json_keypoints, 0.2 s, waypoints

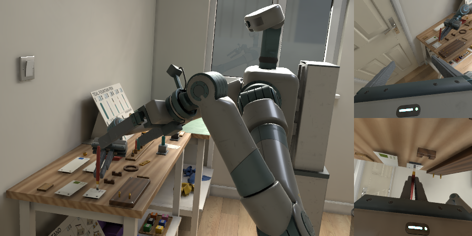R 598 171 847, -7 90 -43, -100 -8 0, 11. L 391 521 1088, 76 -26 -59, -43 -89 -15, 128. Base. Camera 113 1365 1349, 18 -96 -22, -98 -19 7
{"right": {"points": [606.8, 62.6, 897.7, 614.0, 172.1, 846.6, 582.7, 169.6, 846.5]}, "left": {"points": [299.9, 552.6, 1159.2, 359.6, 455.4, 1076.4, 422.7, 587.3, 1099.3]}, "base": [0.0, 0.0, 0.000]}

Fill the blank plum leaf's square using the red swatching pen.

{"right": {"points": [606.2, 72.5, 896.7, 607.8, 181.5, 845.4, 587.8, 179.9, 845.3]}, "left": {"points": [300.2, 552.9, 1158.7, 360.0, 455.7, 1076.0, 423.1, 587.6, 1098.9]}, "base": [-0.1, 0.2, 0.000]}
